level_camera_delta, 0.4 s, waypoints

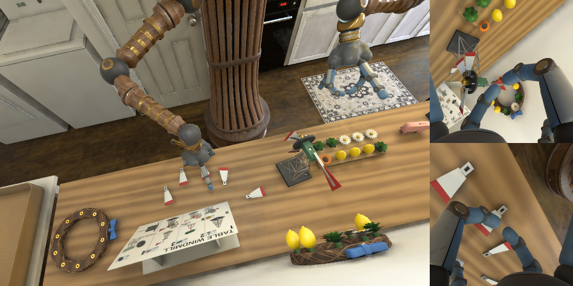R -151 892 368, -2 100 4, 93 0 37, 12, tips 0 -16 163, 146 0 158, 0 16 163, -144 0 160. L 432 603 493, 12 77 -63, 97 3 23, 13, tips 0 16 163, 146 0 157, 0 -16 163, -146 0 158. Base. Camera 1754, -8 88 46, 100 9 0

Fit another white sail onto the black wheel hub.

R500554501500500500510t500495500i500500500m500505500r497500497 L500500500500500500499t500499500m500500500r501500501 B500500500
